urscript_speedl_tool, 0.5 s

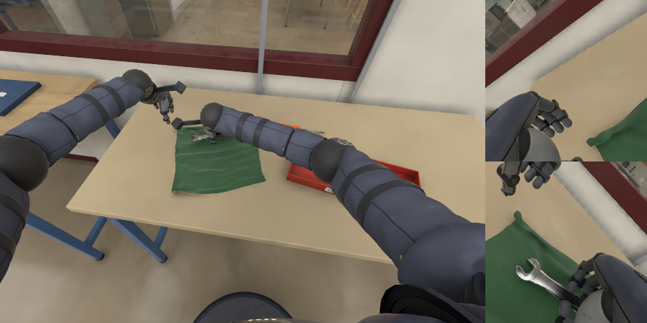R -106 564 548, 0 100 4, -16 -4 99, 1, tips 18 36 106, 18 60 107, 6 45 63, -10 43 56, -22 42 51. L -262 504 605, -1 100 3, 7 3 -100, 42, tips 15 -18 124, 21 -75 126, 4 -75 125, -12 -75 122, -28 -77 109. Base. Camera 586, 0 79 62, 100 0 0

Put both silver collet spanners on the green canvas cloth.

speedl(in_tool([-0.001, -0.002, 0.040, 0.00, 0.01, -0.01]), a=5) # right
rq_move(255) # right
set_thumb([0.000, 0.000, 0.000]) # right
set_index([0.000, 0.000, 0.000]) # right
set_middle([0.000, 0.000, 0.000]) # right
set_ring([0.000, 0.000, 0.000]) # right
set_little([0.000, 0.000, 0.000]) # right
speedl(in_tool([0.000, 0.000, 0.000, 0.00, 0.00, 0.00]), a=5) # left
rq_move(144) # left
set_thumb([0.000, 0.000, 0.000]) # left
set_index([0.000, 0.000, 0.000]) # left
set_middle([0.000, 0.000, 0.000]) # left
set_ring([0.000, 0.000, 0.000]) # left
set_little([0.000, 0.000, 0.000]) # left
set_base([0.000, 0.000, 0.000])
